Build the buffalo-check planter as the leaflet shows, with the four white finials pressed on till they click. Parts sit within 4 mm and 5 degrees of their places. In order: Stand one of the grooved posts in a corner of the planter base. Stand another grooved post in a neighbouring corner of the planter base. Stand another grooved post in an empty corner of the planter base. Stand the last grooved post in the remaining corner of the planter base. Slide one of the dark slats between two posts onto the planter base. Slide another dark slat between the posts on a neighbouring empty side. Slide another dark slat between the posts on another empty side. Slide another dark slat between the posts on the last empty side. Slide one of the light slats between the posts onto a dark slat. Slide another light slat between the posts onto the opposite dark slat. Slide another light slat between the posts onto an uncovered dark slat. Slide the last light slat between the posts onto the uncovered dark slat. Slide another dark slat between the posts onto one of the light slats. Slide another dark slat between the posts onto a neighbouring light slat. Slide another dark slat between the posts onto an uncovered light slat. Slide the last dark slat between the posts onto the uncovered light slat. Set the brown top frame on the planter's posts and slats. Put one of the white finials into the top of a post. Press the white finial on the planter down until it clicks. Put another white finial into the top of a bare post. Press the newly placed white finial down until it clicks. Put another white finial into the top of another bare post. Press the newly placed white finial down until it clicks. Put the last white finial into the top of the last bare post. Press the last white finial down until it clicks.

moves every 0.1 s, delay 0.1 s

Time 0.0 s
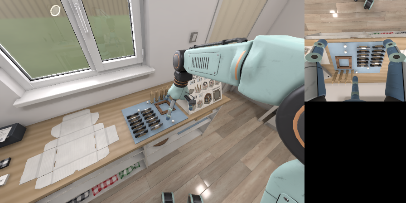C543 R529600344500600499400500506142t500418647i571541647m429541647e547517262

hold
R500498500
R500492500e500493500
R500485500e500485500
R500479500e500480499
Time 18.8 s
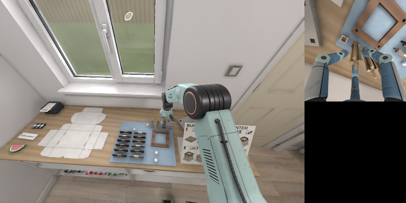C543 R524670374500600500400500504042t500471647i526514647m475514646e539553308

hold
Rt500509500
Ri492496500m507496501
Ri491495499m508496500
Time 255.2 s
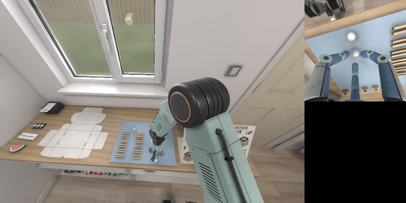C543 R507687320500600500433500575032t500476647i521512646m479512646e524543296

R500513499
R500507500
hold
hold
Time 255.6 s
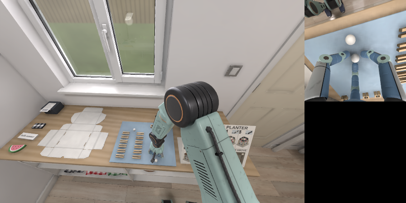C543 R506692320500600500433500575032t500476647i521512646m479512646e523546298

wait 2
Rt500506500i496498500m504498500
hold
Rt500506500i496498500m504498500
Rt500505500i496498500m504498500
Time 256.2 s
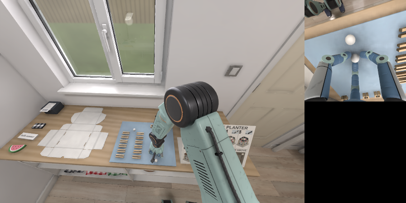C543 R506692320500600500433500575024t500481647i518510647m482510646e523546298

Ri496498500m504498500
Rt500501500i499499500m501500500
Rt500505497i494496497m506496497
Rt500510495i488493493m512493493
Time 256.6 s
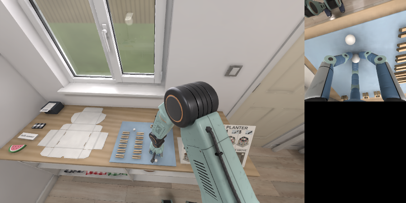C543 R506692320500600500433500575019t500484647i516509647m484509647e523546298

Rt500513494i484491491m516491491
Rt500512494
Rm514492492
hold
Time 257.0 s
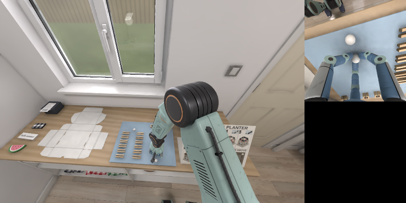C543 R506692320500600500433500575016t500485646i514509646m486508645e523546298

hold
R500489501
R501477505
R505468517
R510465530
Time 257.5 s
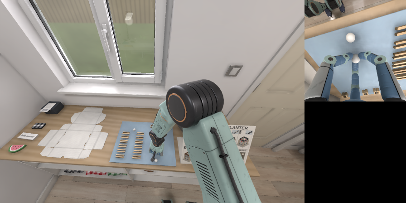C543 R507685321500600500433500575016t500485646i514509646m486508645e526540294

R514467538500501500500
R517471542
R521474544500501500500
R524478544500502500500
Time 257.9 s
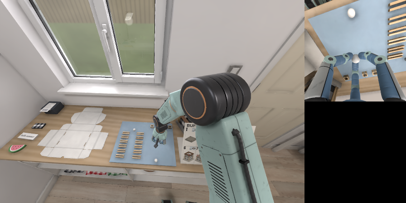C543 R513671338500600500434500575016t500485646i514509646m486508645e534537293

R526480544
R529482543
R531484542500501500500
R533485540500502500500
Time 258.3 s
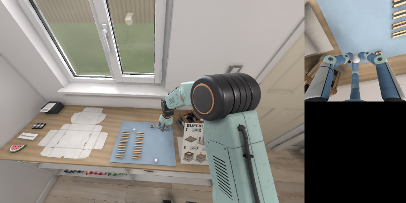C543 R525663357499600500435500576016t500485646i514509646m486508645e541540298

R536486539501502499500
R538487537
R540489535501501500500
R542490534500502500500i486490491
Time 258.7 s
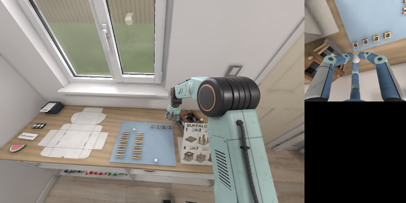C543 R541657374500600500437500578016t500485646i514509646m486508645e548545303

R544492531
R546494530501501499500
R547495527501502500500
R549497524
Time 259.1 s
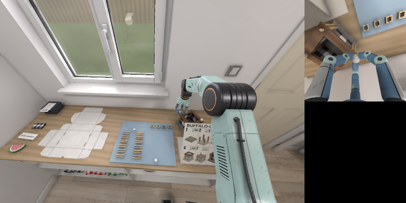C543 R560654387499600500439500579016t500485646i515508646m486508645e558555309

R550500521
R549504518500501499500
R537508512
R524511507
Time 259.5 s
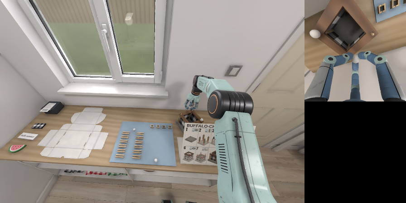C543 R581654396499600499440500580016t500485646i515508646m486508645e567568314

R511508502
hold
R500500500
Ri486491492m513491493
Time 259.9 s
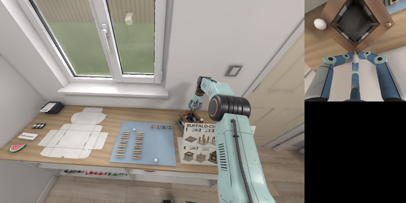C543 R585657397499600500440500580016t500485646i515508646m486508645e569570315

hold
hold
hold
R501504500
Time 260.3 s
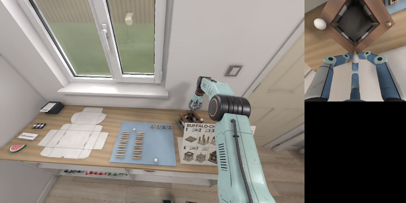C543 R585657397500600500440500580016t500485646i514508646m486508646e569570315

R501508499
R501508499
R500506500
R500505500
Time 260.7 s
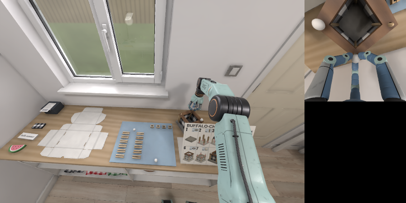C543 R585660397500600500440500580016t500485646i514508646m486508646e569571315

R500505500
R500505500
R500505500
hold
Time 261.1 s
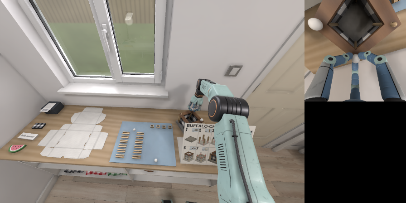C543 R585662397500600500440500580016t500485646i514508646m486508646e569572316

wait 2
Rt500506497i493495496m507496496
Rt500499500i499500500m501500500
Rt500498500i502501500m498501500
Rt500496500i503502500m496502500
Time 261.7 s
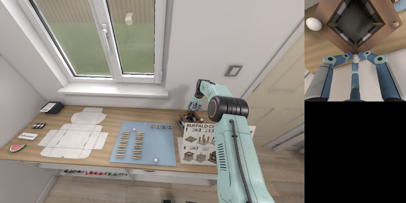C543 R585662397500600500440500580018t500483646i515509646m485508646e569572316

Ri503502500
hold
Rt500497500
hold
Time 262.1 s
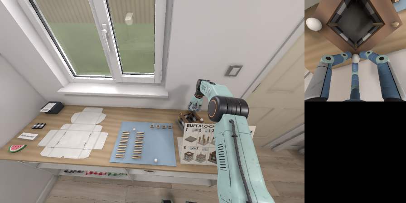C543 R585662397500600500440500580026t500479646i518511646m481510646e569572316

R500498500m499501500
R500494500i501500501m499501501
R500494500
R500497500
R500499500
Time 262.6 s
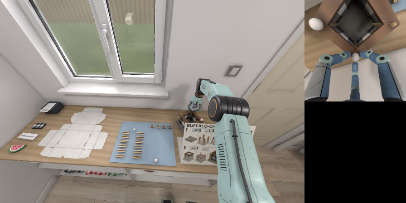C543 R585661397500600500440500580029t500478646i519511647m480511647e569571315

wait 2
Rt500504501i495497500m505498500
hold
Rt500505500i494497500m505497500
Rt500506500i494497500m505497500
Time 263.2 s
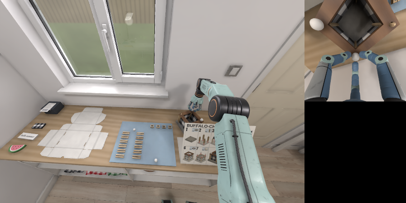C543 R585660397500600500440500580021t500481647i516509647m484510647e569571315

Rt500506500i494497500m505497500
Rt500506500i499499499m501500500
Rt500514492i480489487m519489488
Rt500527481i465480469m535480470
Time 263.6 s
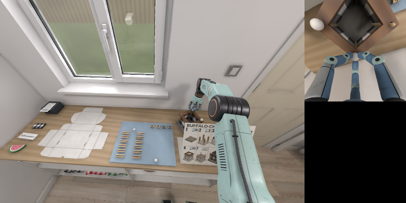C543 R585660397500600500440500580016t500486648i514508648m485509648e569571315

Rt500535470i457475452m543474453
Rt500532474i460477457m540477458
R500506500t500525482i463479463m536479464
R501512500t500517488i469481469m529482471
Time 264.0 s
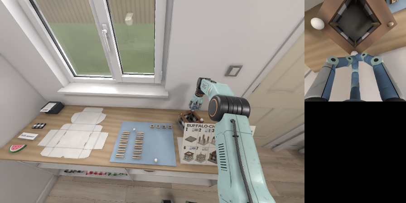C543 R585659397500600500440500580000t500498639i506504643m494504642e569571316

R501515499t500518488i468481468m530482470
R501519499t500491508i502500504m498501504
R501522499
R501526499t500493506
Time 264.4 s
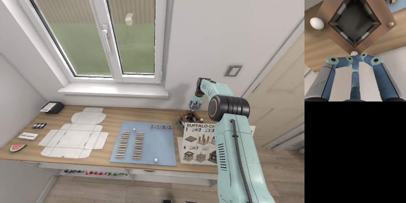C543 R585659398500600501440499580000t500496641i508505645m493505644e569571316

R501526499t500494506i502500500m496501501
R500525499
R500522500
R499516500t500490509
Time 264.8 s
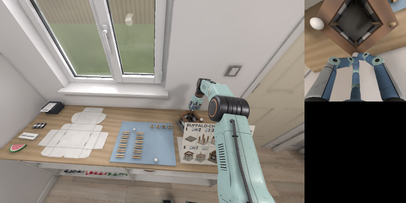C543 R586660398500600501440499580006t500502638i511510647m487510647e569571317

R499510501t500490509i500497500m500498500
R499505501t500491509
R499504500t500492508
R499505500t500494506
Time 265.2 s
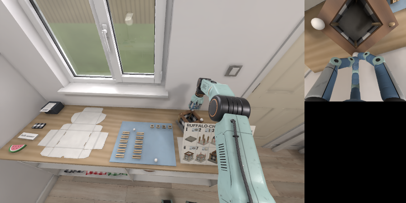C543 R585659397499600500440499580005t500502641i512508647m487508647e569570315

Rt500503498i481488488m519489489
Rt500516487i465479470m534480471
Rt500522480i460476458m539477460
Rt500519484i463480464m536481466
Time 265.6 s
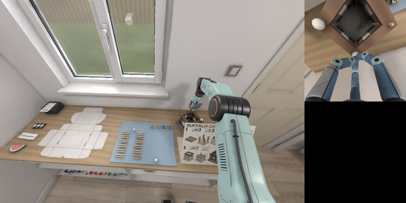C543 R585659397500600500440500580000t500503641i510503646m490503645e569571315

Rt500504495i477490482m522490483
Rt500483504i499503497m501503498
Rt500475506i510509501m490509502
Rt500477507
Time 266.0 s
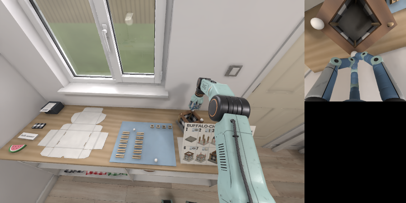C543 R585659397500600500440500580000t500499639i511503644m489503644e569571315

Rt500478508
Rt500482507
Rt500496502
R500501500t500501500
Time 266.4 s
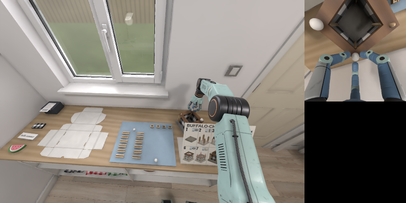C543 R585660397500600500440500580030t500475647i519511646m481511646e569571315

R500504500
R500505500
R500503500
hold
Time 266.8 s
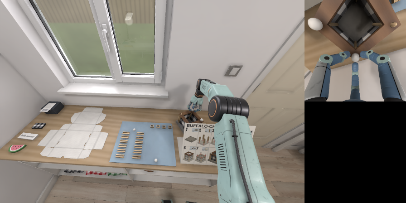C543 R585662397500600500440500580029t500477647i519511646m480511646e569572316

R500501500
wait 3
Rt500505500i496498500m504498500
hold
Rt500505500i496498500m504497500
